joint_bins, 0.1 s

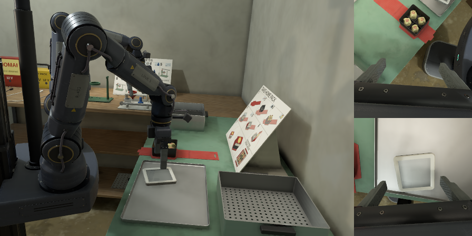R joints 5 12 12 118 -27 56 32, 369 -213 77, 0 0 -100, -14 -99 0, 110. L joints -25 5 -24 100 10 70 -81, 409 175 214, 10 -46 -88, -98 -21 0, 110. Torso joints 473. Base. Camera 79 -1072 507, 35 89 -30, 93 -36 5

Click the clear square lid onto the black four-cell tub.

128 130 127 130 127 125 129 255 128 128 128 128 128 128 128 255 128 128 128 128
